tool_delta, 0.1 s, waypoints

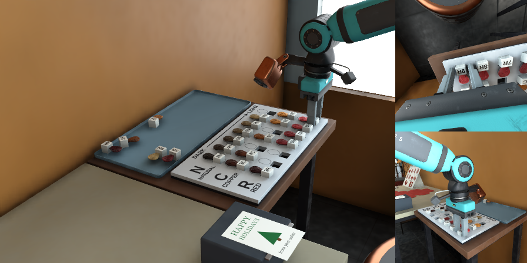R 287 558 1130, 1 100 0, -53 1 -85, 33. Base. Camera 589, -1 46 89, 100 3 0

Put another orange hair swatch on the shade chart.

R496502477499500501500 B500500500
